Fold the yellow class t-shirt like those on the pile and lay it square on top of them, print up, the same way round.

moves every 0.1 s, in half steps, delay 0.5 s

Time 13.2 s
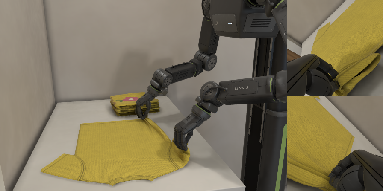C516 R497610538504600501401504484000t512540601i517547605m503548605r490542602l477543592e576553589 L532604455504600501598496517000t512457601i519451605m503452605r490457602l476455592e606534410

R482480498502500492500 L446458494502502490500
R480482497502500490500 L442460493502500490500e443494499
R478484497502500490500 L441466490502500490500
R476486497502500490500 L439472490502500490500
R476488497502500490500 L439480490502500490500
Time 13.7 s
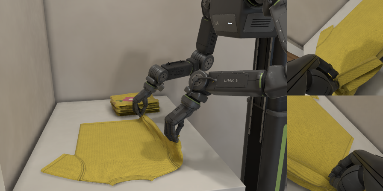C516 R494605538509600502402509484000t512540601i517547605m504548605r490541602l477543592e571553588 L523594453509600501598491517000t512457601i519451605m502452605r490458602l476455592e597533408

R476492497502500490500 L436488492502500490500
R482496500502500490500 L446494492
R488498499 L464498496
L482498498500500498500
hold
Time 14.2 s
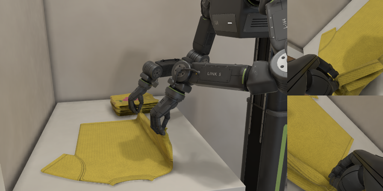C516 R490602537515599503402515484000t512540601i518547605m504548605r490541602l477543592e566552587 L513588452515599503597485517000t511457601i519451605m502452605r490458602l476455592e589533409

hold
hold
hold
hold
hold
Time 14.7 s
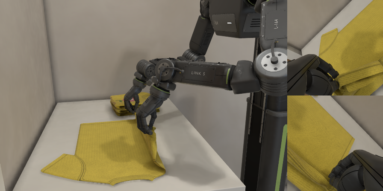C516 R487602537520598504403521484000t512540601i517547605m504548605r490541602l477543592e561552584 L503587450520598504596480517000t511457601i519451605m502452605r490458602l476455592e581533411

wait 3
R494502501500500498500 L484506498498500498500
R488504499501500494500 L466512496499500494500
R482506498500500492500 L450520493500500492500
R478508497500500490500 L445524491502500490500
R480510499502500492500 L446528492502500492500
R480510499502500492500 L450532493502500492500
